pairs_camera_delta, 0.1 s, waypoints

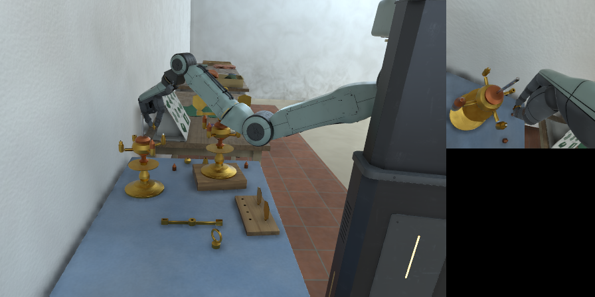R -263 -99 1210, -3 86 51, -96 -17 24, 0, tips 19 43 148, 22 67 151, 8 54 76, -14 51 68. Base. Camera 602, 5 -94 -35

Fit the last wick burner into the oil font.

position x=-45 y=+11 z=+17 rotation rx=+1.2 ry=-4.5 rz=-0.9 grip=+1 thumb thumb_x=+3 thumb_y=+14 thumb_z=-5 index index_x=+2 index_y=-15 index_z=-6 middle middle_x=+0 middle_y=+0 middle_z=+0 ring ring_x=+0 ring_y=-1 ring_z=+1 | base forward=+0 left=+0 turn_left=+0.1
